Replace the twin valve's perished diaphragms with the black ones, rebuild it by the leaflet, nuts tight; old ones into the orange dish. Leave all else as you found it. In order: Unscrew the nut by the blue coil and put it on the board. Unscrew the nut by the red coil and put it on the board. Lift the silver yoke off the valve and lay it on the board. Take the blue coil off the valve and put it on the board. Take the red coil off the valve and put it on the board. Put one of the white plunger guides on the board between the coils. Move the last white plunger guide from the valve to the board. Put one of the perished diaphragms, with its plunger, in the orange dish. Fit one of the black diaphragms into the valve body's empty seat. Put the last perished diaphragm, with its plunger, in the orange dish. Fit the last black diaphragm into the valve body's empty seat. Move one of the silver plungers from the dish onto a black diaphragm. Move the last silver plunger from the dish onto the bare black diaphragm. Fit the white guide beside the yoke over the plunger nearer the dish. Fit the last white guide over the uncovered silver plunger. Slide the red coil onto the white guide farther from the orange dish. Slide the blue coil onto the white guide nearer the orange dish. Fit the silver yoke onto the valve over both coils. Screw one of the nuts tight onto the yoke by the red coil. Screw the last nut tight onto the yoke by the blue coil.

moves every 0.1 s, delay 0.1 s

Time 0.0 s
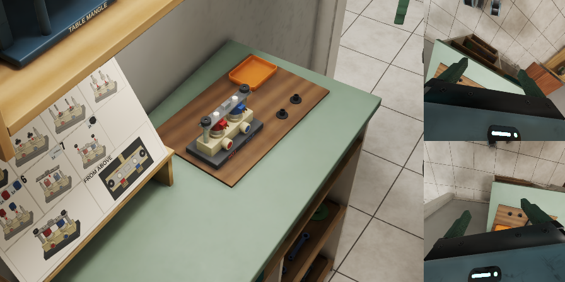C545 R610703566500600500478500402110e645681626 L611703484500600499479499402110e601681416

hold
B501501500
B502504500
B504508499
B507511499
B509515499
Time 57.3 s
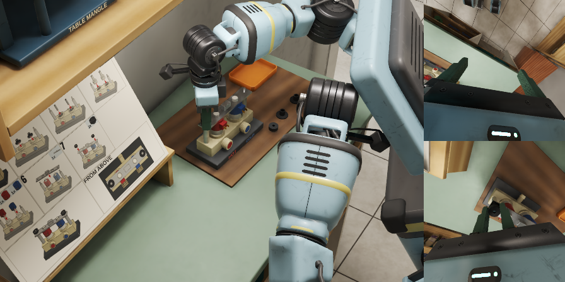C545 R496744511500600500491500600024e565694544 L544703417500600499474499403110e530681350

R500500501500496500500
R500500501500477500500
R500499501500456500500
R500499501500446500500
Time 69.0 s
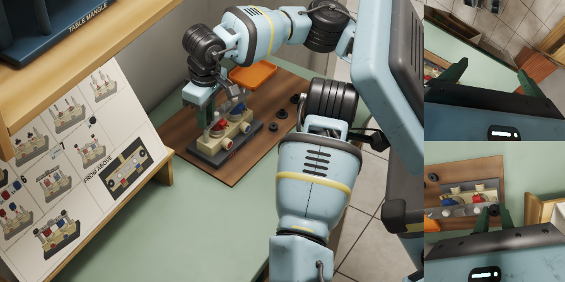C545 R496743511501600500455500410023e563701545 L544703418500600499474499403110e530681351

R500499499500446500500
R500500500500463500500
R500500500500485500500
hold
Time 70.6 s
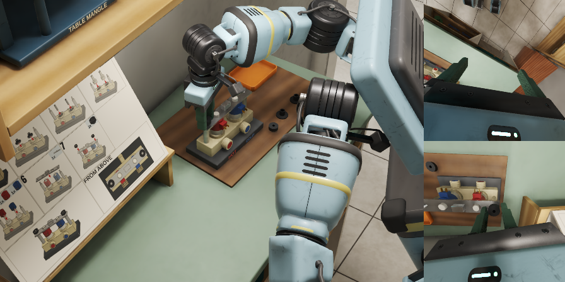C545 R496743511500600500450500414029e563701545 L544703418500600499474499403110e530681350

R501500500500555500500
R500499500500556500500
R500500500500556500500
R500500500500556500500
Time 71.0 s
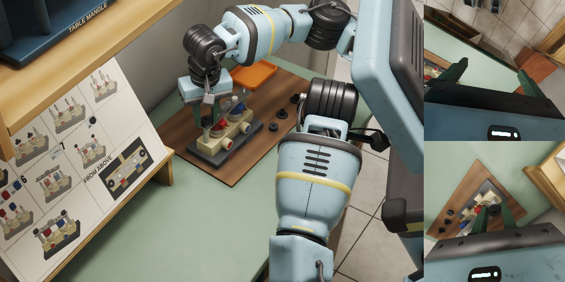C545 R496743511500600500402500479029e564699545 L544703418500600499474499403110e530681350

R500500500500555500500
R500500500500556500500e501494499
R500500500500556500500
R500500500500547500500
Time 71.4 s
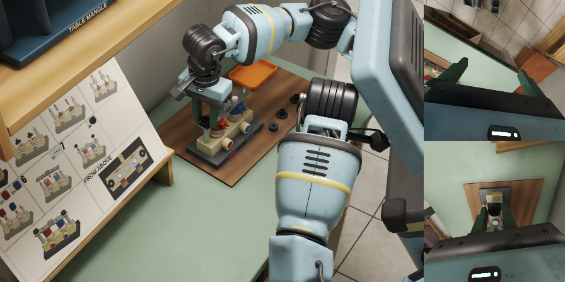C545 R496743511500600500419500558029e564698544 L544703418500600499474499403110e530681350

R500500500500526500500
hold
hold
R500500500500500500490
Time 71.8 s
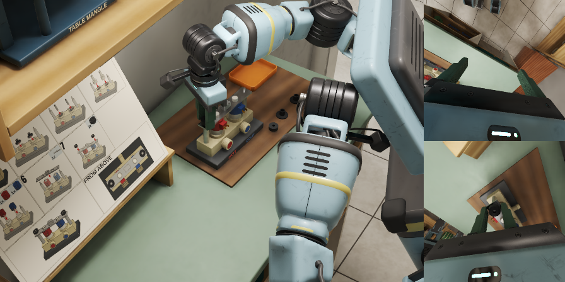C545 R496743511500600500451500587029e564697544 L544703418500600499474499403110e530681350

hold
hold
hold
R500500500500491500495
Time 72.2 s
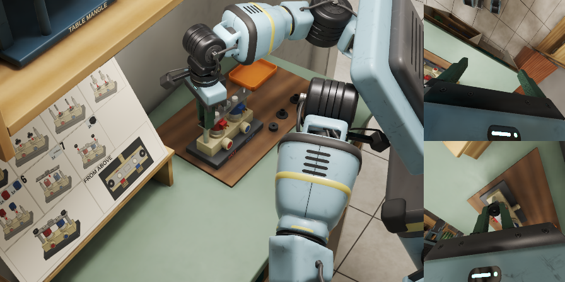C545 R496743511500600500451500587024e564697544 L544703418500600499474499403110e530681350

R500500500500470500500
R500500500500452500500
R500500500500445500500
R500500500500445500500e501502501
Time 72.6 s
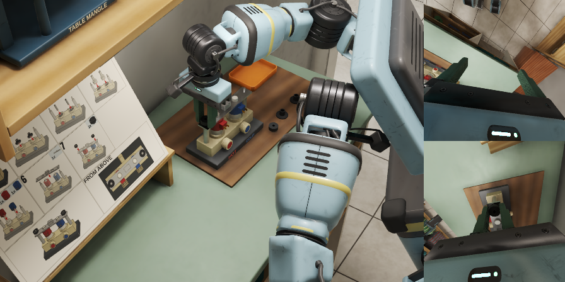C545 R496743511500600500415500553023e564698544 L544703418500600499474499403110e530681350

R500500500500444500500
R500500500500444500500
R500500500499445500500
R499500500499445500500
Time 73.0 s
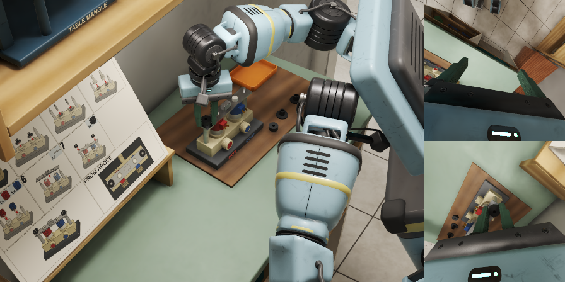C545 R496743511500600500404500473023e564699545 L544703418500600499474499403110e530681350

R499500500500444500500e501499500
R499500500500444501500
R499500500500444501500
R499500500500444500500
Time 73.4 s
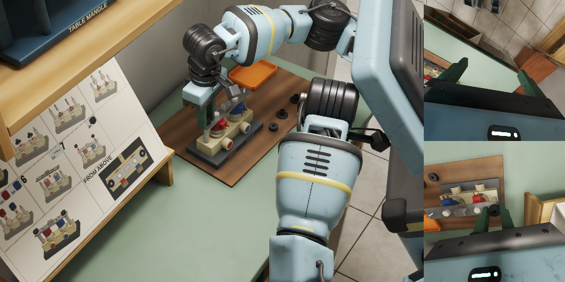C545 R496743511500600500456500410023e563700545 L544703418500600499474499403110e530681350

R499500500500444500500
R499500500500453501500
R499500500500475501500
R499500500500492500510
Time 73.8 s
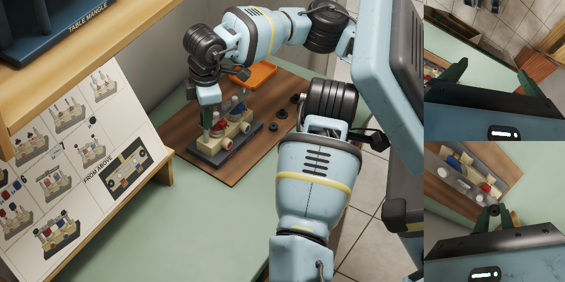C545 R496743511500600500526500404023e563702545 L544703418500600499474499403110e530681350

R499500499500499500506
hold
hold
R500499500500509500500
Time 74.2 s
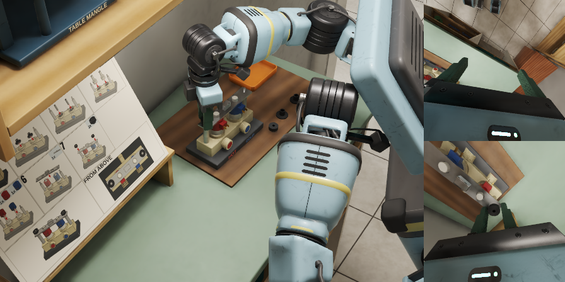C545 R496743510500600500529500404029e563702545 L544703418500600499474499403110e530681350

R500500500500530500500
R500500500500548500500
R500500501500555500500e501495500
R500500501500556500500
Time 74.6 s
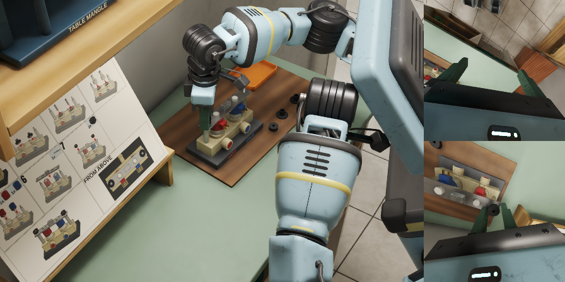C545 R496743510500600500479500402029e563702545 L544703418500600499474499403110e530681350

R501500500500555500500
R501500500499556500500
R500500500499556500500
R500500500500556500500
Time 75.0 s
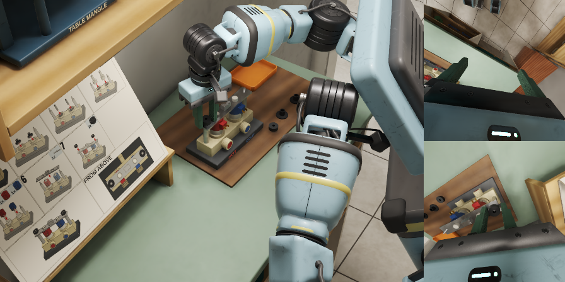C545 R496743511500600500413500450029e564700545 L544703418500600499474499403110e530681350

R500500499500555500500e501493499
R500500500500555500500
R500500500500556499500
R500500500500556500500
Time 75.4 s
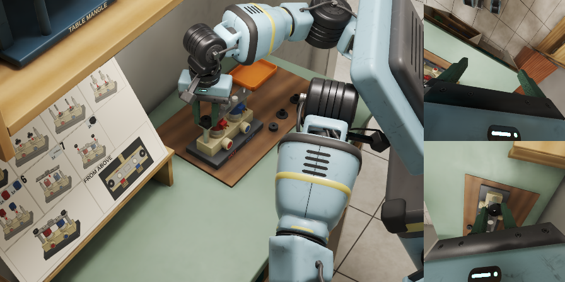C545 R496743511500600500405500530029e564698545 L544703417500600499474499403110e530681350

R500500500500556500500
R500500500500547500500
R500500500500526500500
hold
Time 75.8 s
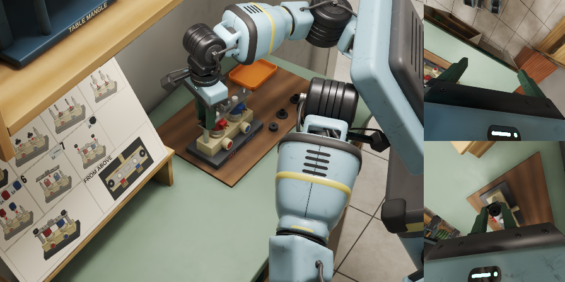C545 R496743510500600500451500587029e564697544 L544703418500600499474499403110e530681350

hold
R500500500500500500490
hold
hold
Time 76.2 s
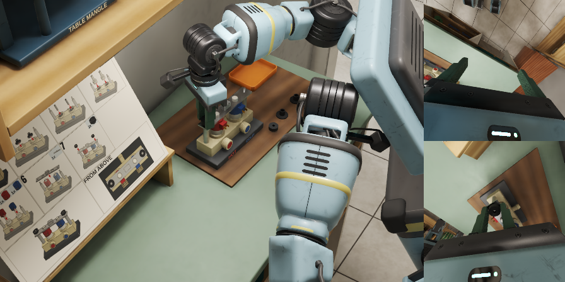C545 R496743511500600500452500588024e564697544 L544703418500600499474499403110e530681350

hold
R500500500500491500500
R500500500500470500495
R500500500500452500500e500500500
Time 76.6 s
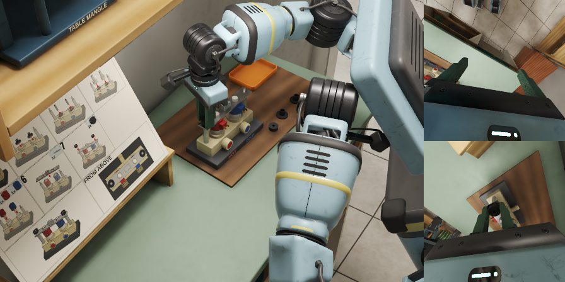C545 R496743511500600500442500582024e564697544 L544703418500600499474499403110e530681350

R500500500500445500500
R500500500500444500500
R500500500500445500500
R500500500500445500500
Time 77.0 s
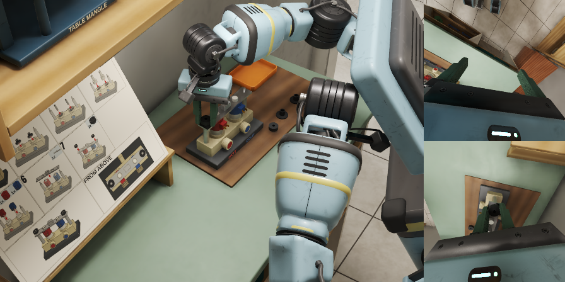C545 R496743511500600500401500514024e564698545 L544703418500600499474499403110e530681350

R500500500500444500500
R500500500500444500500
R499500500500445500500
R499500500500444500500e501500500
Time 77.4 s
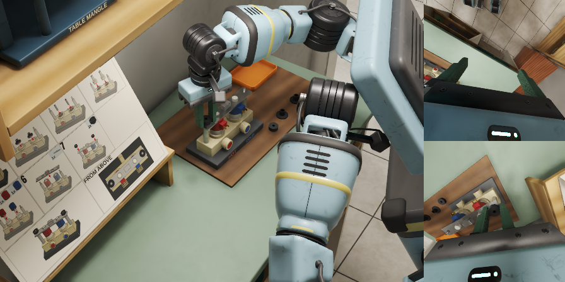C545 R496743511500600500423500436024e563700545 L544703418500600499474499403110e530681350

R499500500500444501500
R499500500500445500500
R499500500500444500500
R499500500499453501500
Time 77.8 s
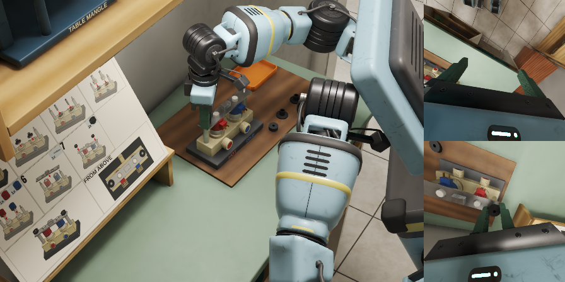C545 R496743511500600500506500400024e563701545 L544703418500600499474499403110e530681350

R499500500499474500500
R499500500500492500500
hold
hold
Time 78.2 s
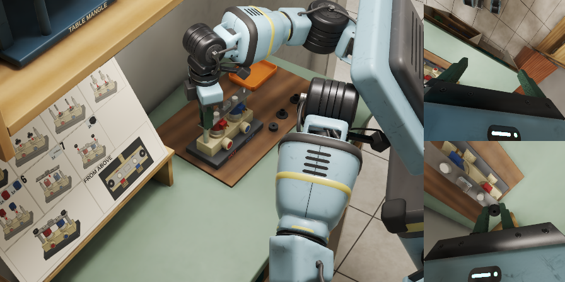C545 R496743511500600500529500404024e563702545 L544703418500600499474499403110e530681350

R499500499500500500510
R499500499500500501506
hold
R500499501500501500500
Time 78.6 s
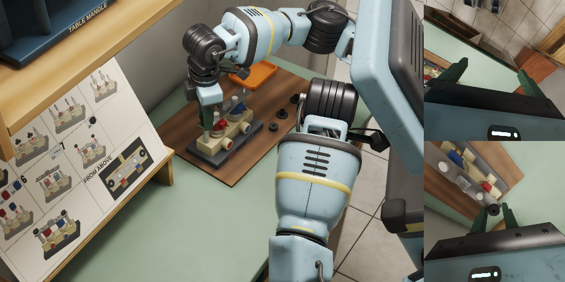C545 R496743510500600500530500404030e563702545 L544703418500600499474499403110e530681350

R500499500500509500500
R500500500500530500500
R500501500500548500500
R500500500500555500500e500495499
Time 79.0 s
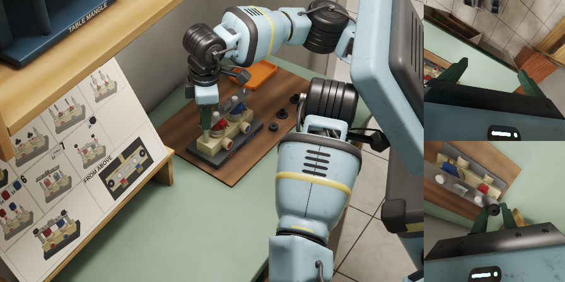C545 R496743511500600500500500400030e563702545 L544703418500600499474499403110e530681350

R500500500500556500500
R501500500499556500500
R501501500499556500500
R500500500500556500500
